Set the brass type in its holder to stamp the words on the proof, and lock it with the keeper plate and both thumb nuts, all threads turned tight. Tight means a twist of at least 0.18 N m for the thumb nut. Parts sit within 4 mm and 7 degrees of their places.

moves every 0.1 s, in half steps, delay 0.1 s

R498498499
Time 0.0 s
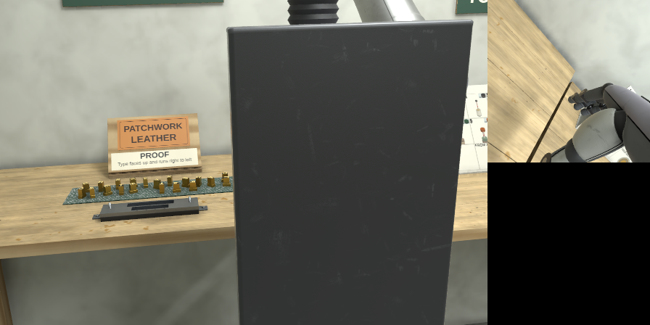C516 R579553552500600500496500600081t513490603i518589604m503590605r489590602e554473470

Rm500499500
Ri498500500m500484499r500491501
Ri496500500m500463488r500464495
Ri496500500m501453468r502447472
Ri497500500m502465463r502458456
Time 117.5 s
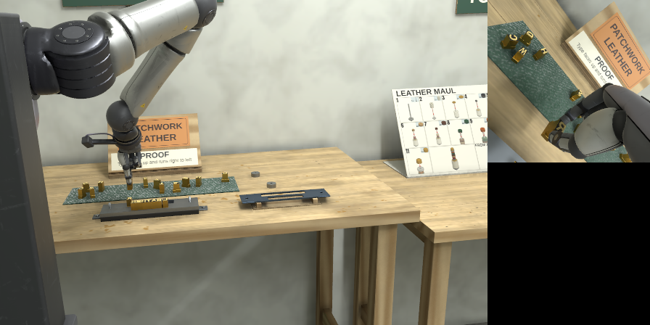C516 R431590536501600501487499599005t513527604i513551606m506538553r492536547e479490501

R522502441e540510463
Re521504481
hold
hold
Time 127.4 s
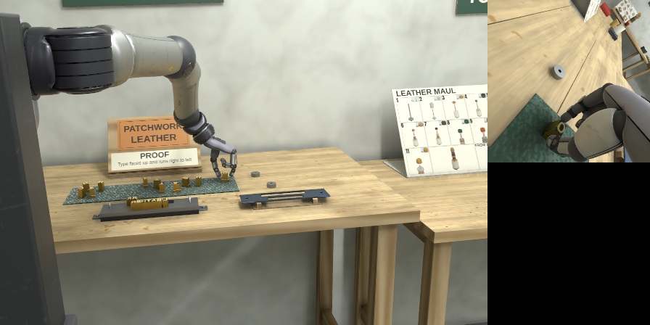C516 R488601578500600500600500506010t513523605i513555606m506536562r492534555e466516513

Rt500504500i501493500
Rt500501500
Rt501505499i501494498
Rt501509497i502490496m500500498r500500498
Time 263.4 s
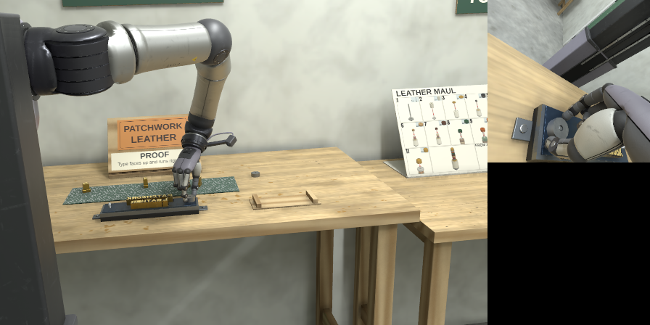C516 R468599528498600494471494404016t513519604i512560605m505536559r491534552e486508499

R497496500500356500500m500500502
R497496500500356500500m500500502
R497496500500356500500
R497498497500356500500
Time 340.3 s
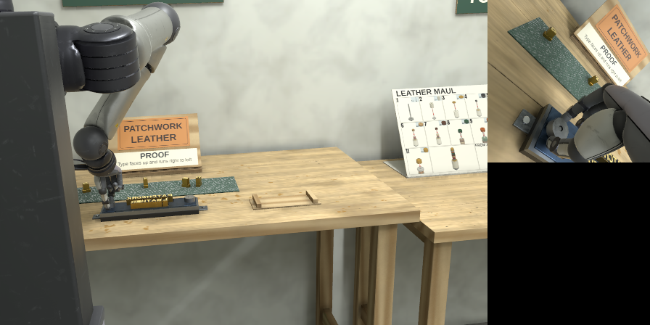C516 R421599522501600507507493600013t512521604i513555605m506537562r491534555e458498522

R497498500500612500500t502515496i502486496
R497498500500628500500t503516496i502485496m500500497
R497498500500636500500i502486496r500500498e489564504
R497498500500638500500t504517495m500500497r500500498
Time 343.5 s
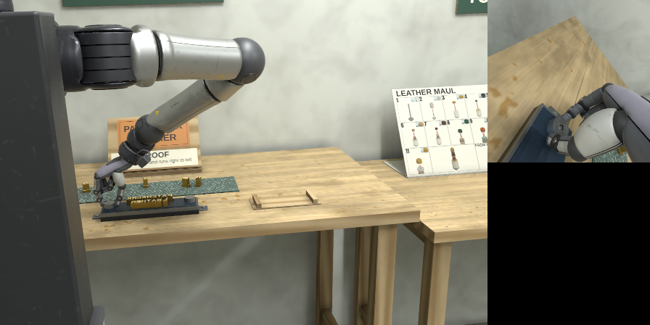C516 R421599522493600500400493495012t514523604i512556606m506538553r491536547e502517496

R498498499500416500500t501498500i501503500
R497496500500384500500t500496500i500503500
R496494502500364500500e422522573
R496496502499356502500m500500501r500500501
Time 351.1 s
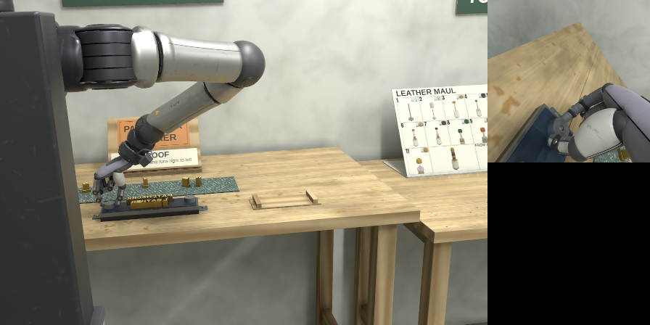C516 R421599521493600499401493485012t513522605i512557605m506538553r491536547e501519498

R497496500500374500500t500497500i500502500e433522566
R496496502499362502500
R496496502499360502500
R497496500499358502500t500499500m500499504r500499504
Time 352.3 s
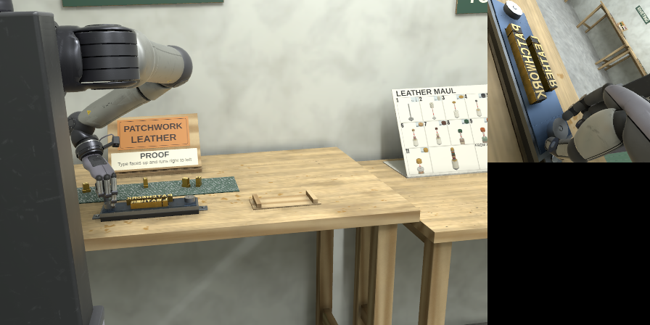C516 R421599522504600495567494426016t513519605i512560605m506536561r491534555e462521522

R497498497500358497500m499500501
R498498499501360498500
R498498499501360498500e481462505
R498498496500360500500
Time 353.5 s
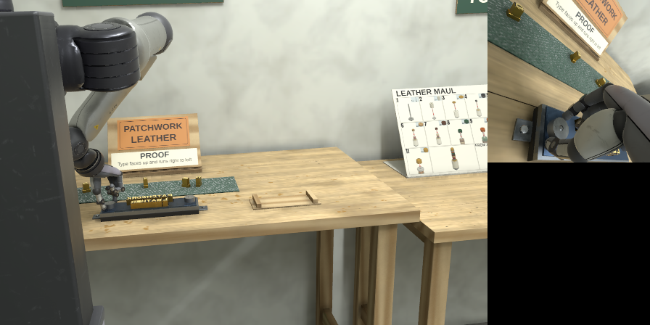C516 R420599521503600506539493592016t513519605i512560605m505536562r491534555e453503524

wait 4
R500498500
hold
hold
R500500500
hold
hold
R498500499500498500500t500505500i500495500
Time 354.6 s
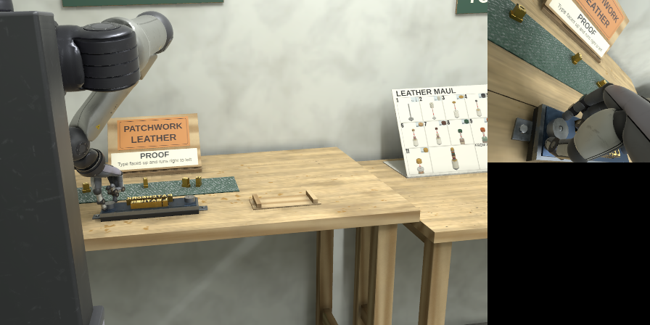C516 R421599521503600506538493592016t513519605i512560605m505536562r491534555e454503524

hold
R500500500500502500500t500505500i500495500
R500500500500512500500t500500499
R499500502500532500500t500506499i501494499m500501499
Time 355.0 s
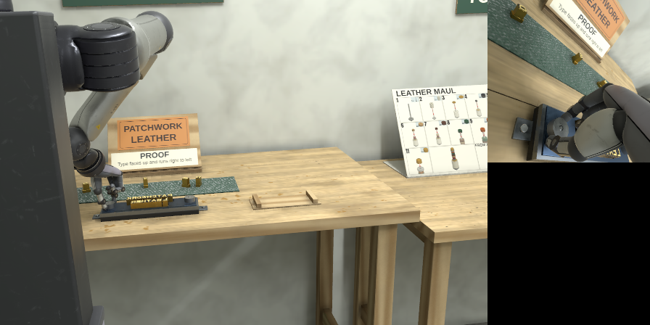C516 R421599521503600506538494592012t513521605i512557606m505536562r491534555e454503524

R499500502500554500500t501513497i502489497m500500498r500500498e499534502
R497500500501582498500t501518495i502486495m500500497
R499500502501602498500t503517495r500500498
R499498502500616500500t504517495i502486495m500500497r500500498
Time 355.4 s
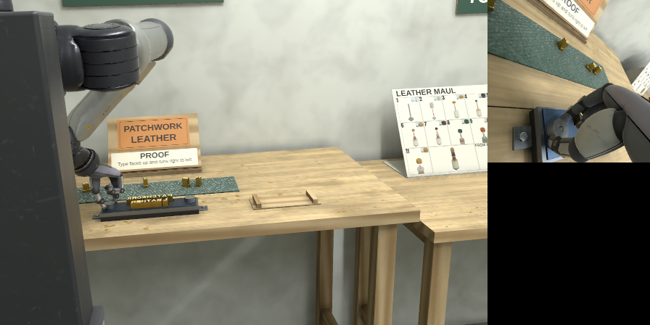C516 R421599522504600505565493576011t511522604i513554605m505536560r491534553e454507524

R500498500500620500500i502486496r500500498
R500498500500622500500m500500497r500500498
R500498500500622500500
R499498502500622500500m500500497r500500498
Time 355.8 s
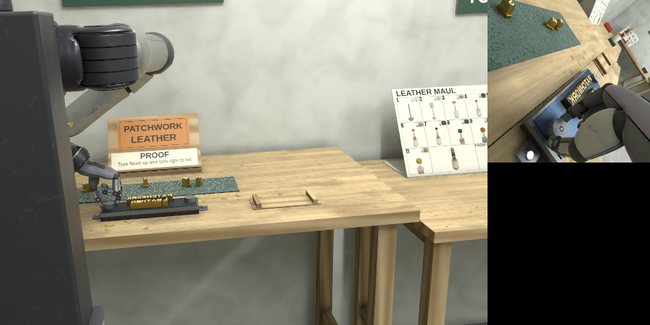C516 R421599522506600501598494520011t511522604i513555605m505536557r491534551e454514524

R500498500500624500500e526536493
R500498500500624500500
R500498500500622500500t505517495m500501498r500501498
R500498500500612500500
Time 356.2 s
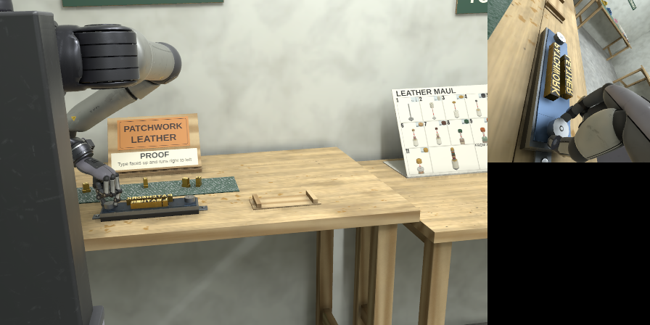C516 R421599522506600497588494453010t512523604i513555605m505536554r491534549e457519523

R500498500500598500500
R500498500500580500500
R500498500500560500500i502485495r500501499
R500498500500538500500
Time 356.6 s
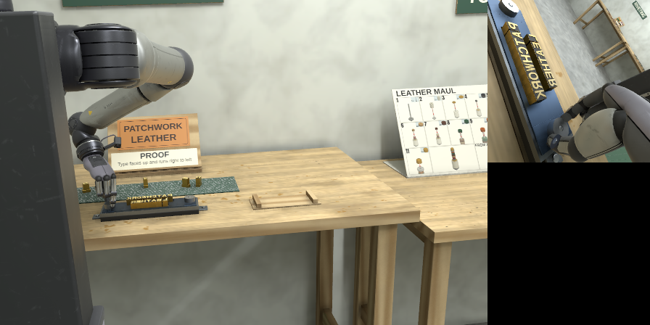C516 R421599521503600494552493415011t513523604i513555605m505537553r491535548e464522521

hold
hold
hold
hold
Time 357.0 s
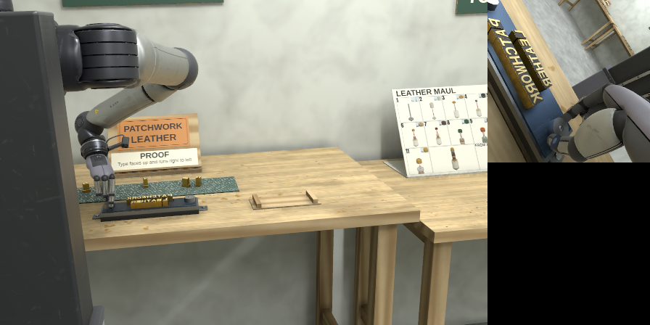C516 R421599521502600494541493409011t513523604i512555605m505537553r491536547e467522521

R500498500501504498500t504524492i504477491
R498498499501508498500t505530488i506472487
R498498499500514500500t505530487i506471486
R498498499500514500500t505530487i506470486
R500498500500516500500t504530487
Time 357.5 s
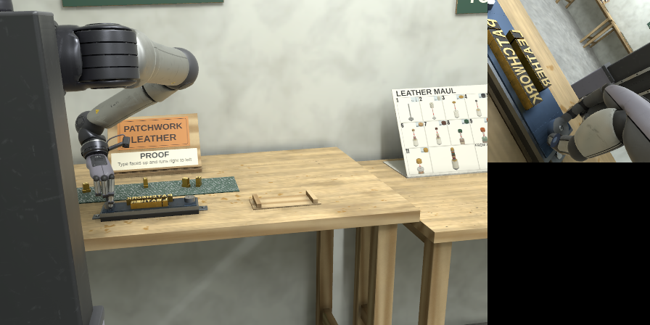C516 R421599522503600494538493408010t513524604i512555605m505537553r491536547e467522520

R500498500500514500500
R498498499500516500500
R498498499500516500500
R498498499500516500500
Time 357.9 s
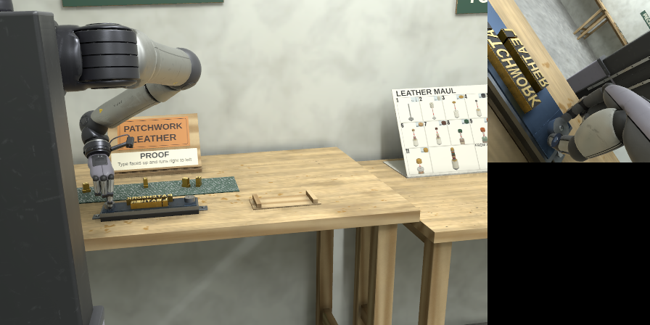C516 R421599522502600494530493405010t513524604i512555605m505537553r491536547e469522520

R498498499500514500500
R498498499500514500500
R498498499500514500500e512508495
R498498499500516500500
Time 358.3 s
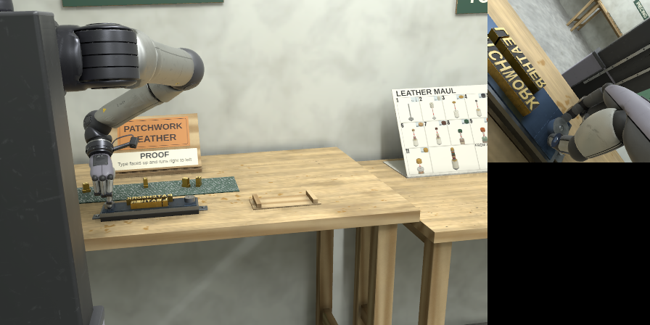C516 R421599522501600493522493403010t513524604i512555605m505537553r491536547e470522519

R498498499500516500500
R498498499500516500500
R498498499500516500500
R498498499500516500500
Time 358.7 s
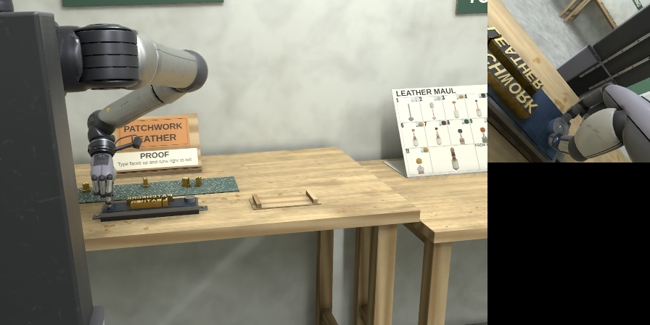C516 R421599522501600493514493401010t512524604i513555605m505537553r491536547e472523518

R498498499500516500500
R498498499500514500500
R498498499500514500500
R498498499500514500500
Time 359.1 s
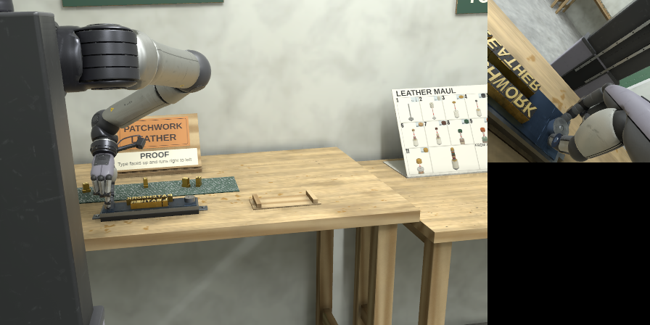C516 R421599522500600493505493400010t512524604i513555605m505537553r491536547e474524518

R498498499500516500500
R498498499500516500500
R498498499500516500500
R498498499500516500500
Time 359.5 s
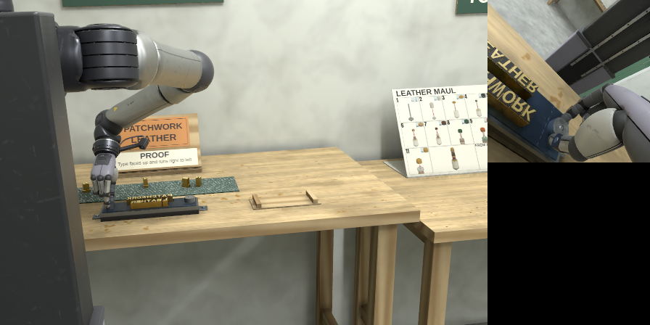C516 R421599522499600493497493400010t512524604i513555605m505537553r491536547e476524517

R498498499500516500500
R498498499500516500500t507530487
R498498499500516500500
R498498499500514500500
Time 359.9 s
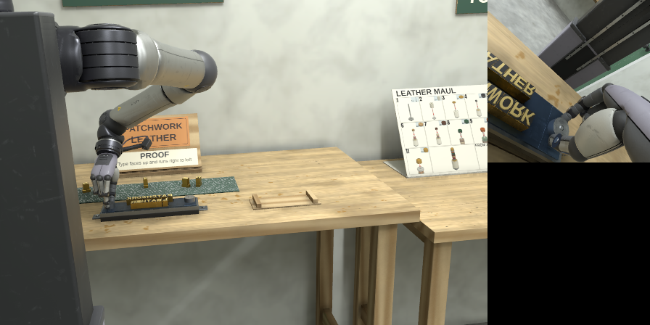C516 R421599522499600493489493401010t512524604i513555605m505537553r491536547e477524516

R498498499498514499500
R498498499500510500500
hold
hold
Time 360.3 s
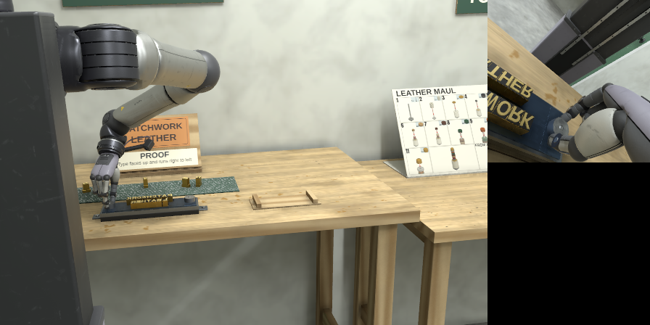C516 R421599522498600493482493402010t512524604i513555605m505537553r491536547e479524515

hold
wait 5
R498498499500506500500
R498498499500510500500
R498498499500514500500
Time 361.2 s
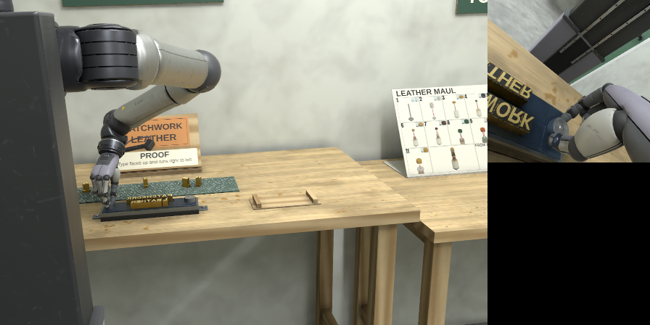C516 R421599522498600493480493402010t512524604i513555605m505537553r491536547e479524515

R498498499500514500500
R498498499498516499500
R498498499498516499500
R497498497500516500500
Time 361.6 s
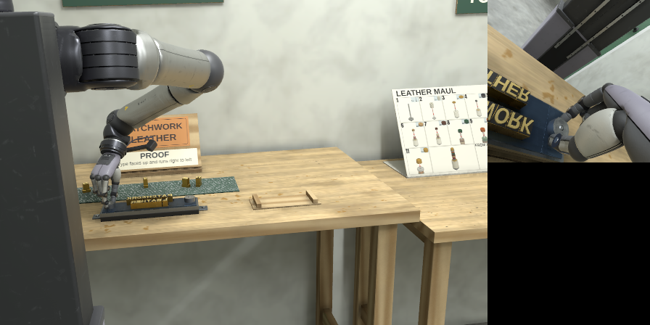C516 R421599521498600493472493404010t512524604i513555605m505537553r491536547e481523514

R497498497501514498500
R497498497500514500500t508530486
R498498499500514500500
R498498499500516500500
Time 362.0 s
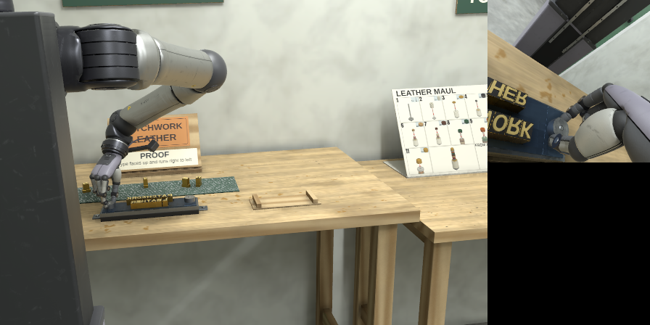C516 R421599521497600493465493407010t512524604i513555605m505537553r491536547e482523513

R498498499500516500500
R498498499500516500500
R498498499500514500500
Rt509531487i505471486
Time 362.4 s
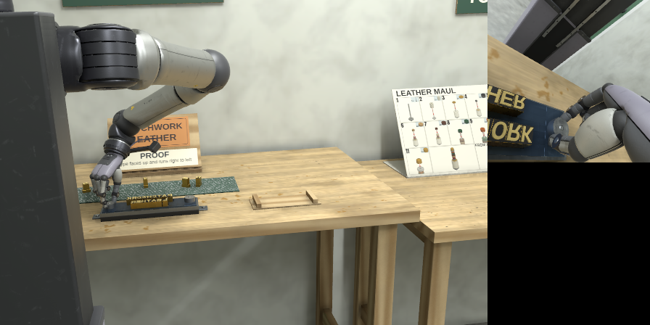C516 R421599521497600494457493410010t511524604i513555605m505537553r491536547e484523512

hold
R498498499500504500500
hold
hold
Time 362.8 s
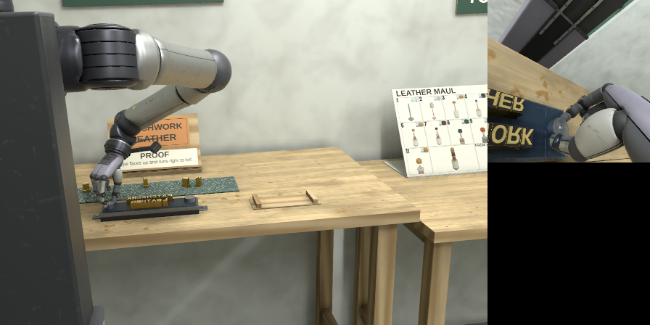C516 R421599521497600494454493411010t511524604i514555605m505537553r491536547e485523512

hold
hold
Rt511531486
hold
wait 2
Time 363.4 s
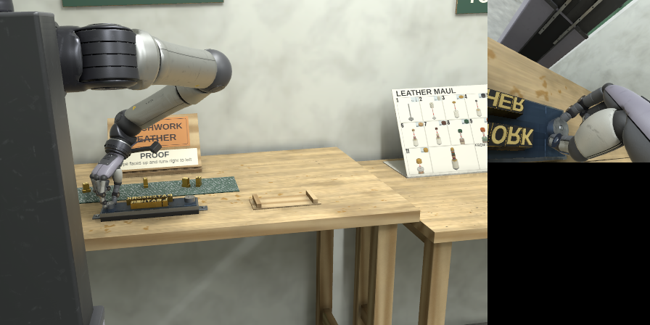C516 R421599521496600494454493411010t512523604i514555605m505537553r491536547e485523512

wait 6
R498498499500506500500
R498498499500510500500
R498498499500512500500
R498498499500514500500
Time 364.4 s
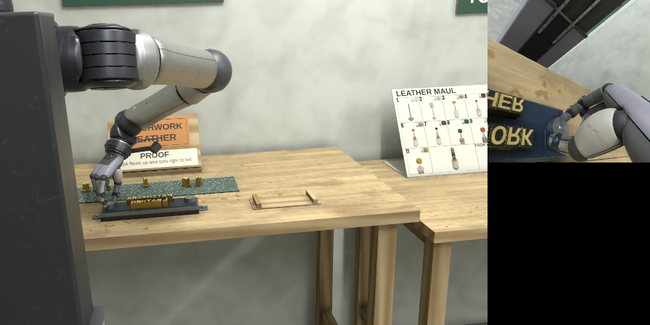C516 R421599521496600494453493412010t512523604i514555605m505537553r491536547e486523511

R498498499500514500500
R498498499500514500500
hold
hold
